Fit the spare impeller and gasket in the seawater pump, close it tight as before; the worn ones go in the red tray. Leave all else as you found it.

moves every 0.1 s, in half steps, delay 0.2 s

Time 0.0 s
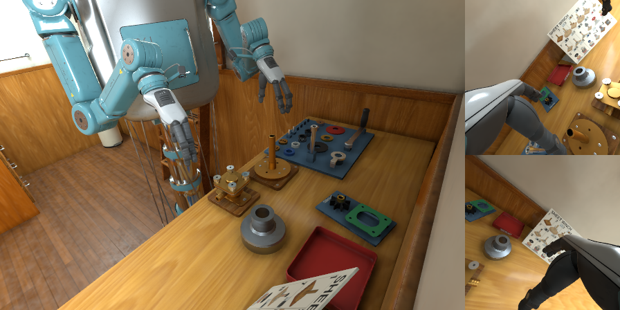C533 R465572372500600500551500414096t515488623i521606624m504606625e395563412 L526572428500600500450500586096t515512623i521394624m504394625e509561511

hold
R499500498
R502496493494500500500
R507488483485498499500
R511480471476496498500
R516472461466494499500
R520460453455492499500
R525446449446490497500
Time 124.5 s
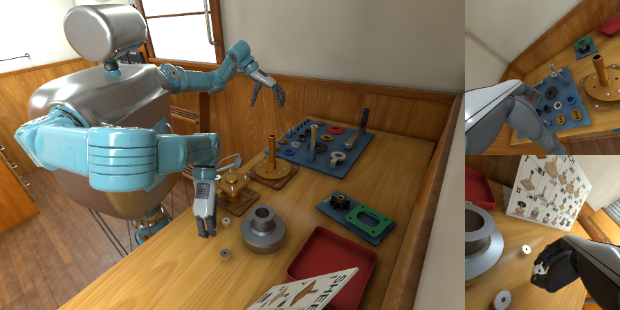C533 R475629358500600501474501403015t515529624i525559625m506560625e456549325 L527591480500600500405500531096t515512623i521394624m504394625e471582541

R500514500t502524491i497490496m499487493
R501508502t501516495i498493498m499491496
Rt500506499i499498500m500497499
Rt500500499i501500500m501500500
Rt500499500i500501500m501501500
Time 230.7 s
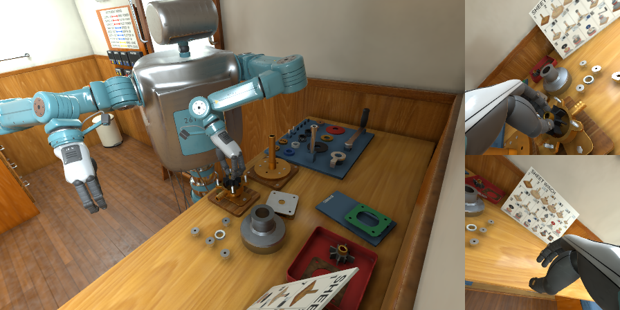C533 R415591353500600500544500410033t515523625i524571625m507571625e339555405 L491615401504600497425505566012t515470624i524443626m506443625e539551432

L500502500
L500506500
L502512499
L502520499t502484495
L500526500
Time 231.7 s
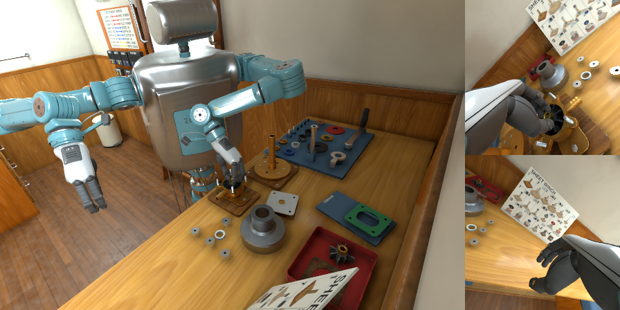C533 R415591353500600500544500410033t515523625i524571625m507571625e339555405 L491621401504600497425505566011t515470624i524443626m506444625e539555431

Lt501492498i499505498m500502499
Lt500499500i500500501m500500501
Lt500501500i500499500m500499500
Lt500501500i500498500m500498500
L502504499t500502499i500498499m500497499
Lt500502500i500497500m500497500
Lt500509500i500488499m500489500
Lt500511501m500489501
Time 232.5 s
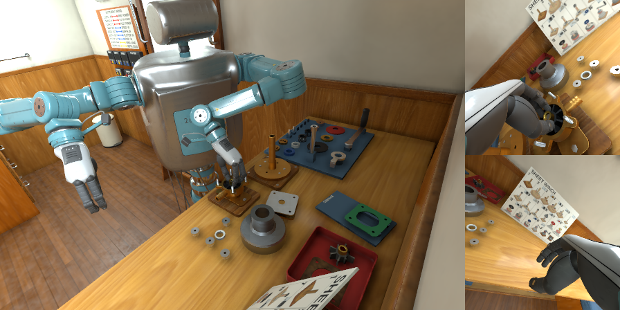C533 R415591353500600500544500410033t515523625i524571625m507571625e339555405 L491621401504600497425505566016t515472624i524441626m506441624e539555431

Lt500511500
Lt500510500m500496500
hold
hold
Lt500503501
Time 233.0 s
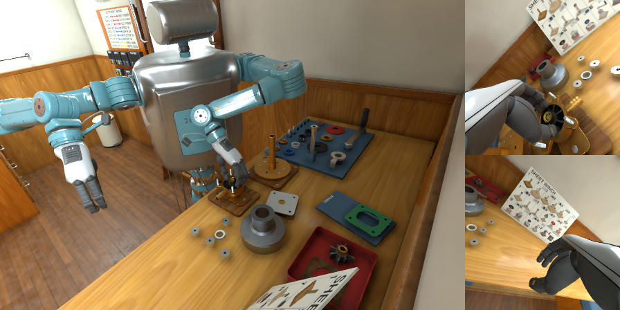C533 R415591353500600500544500410033t515523625i524571625m507571625e339555405 L491622401504600497425505566038t515483624i524429625m506430625e539555431

hold
Lt500502501
Lt500501501
hold
L498496501t500511500i500491500m500491500
L500488500t500518499i500486500m500485500
L500474500t500526498i500482500m500482500
L500456500t500520498i500482500m500482500e501464504
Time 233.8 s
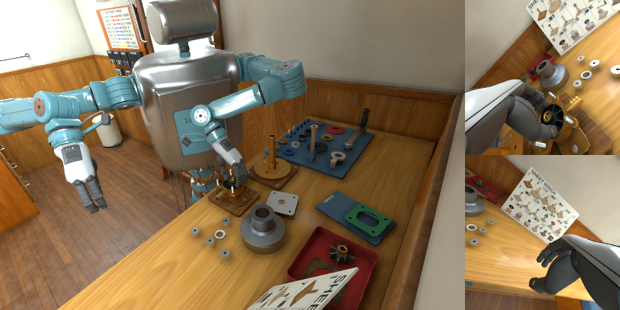C533 R415591353500600500544500410033t515523625i524571625m507571625e339555405 L491621401504600497425505566046t515486625i524424625m506425625e539554431

L513450495t500513499i500483500m500483500e506438511
L535456486500502500500t500507499i500486499m500484500e529444522
L564468476500504500500e554464534
L588480467501506502500i500495499
L603490460501506502500
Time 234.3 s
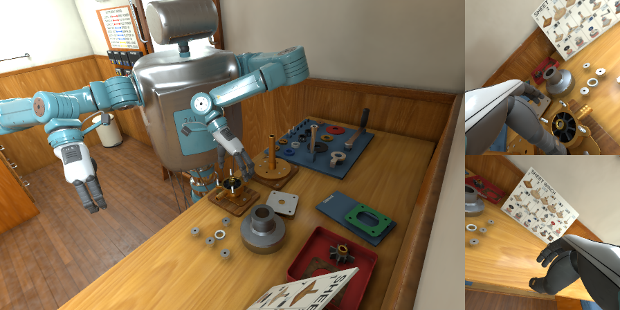C533 R415591353500600500544500410033t515523625i524571625m507571625e339555406 L496610399504600497426505567096t515512623i524397625m506397625e545543436

L606498459501508502500i500499500
L606504459500508500500t500499500
L607508461500508500500
L607514461500506500500
L606516459501506502500
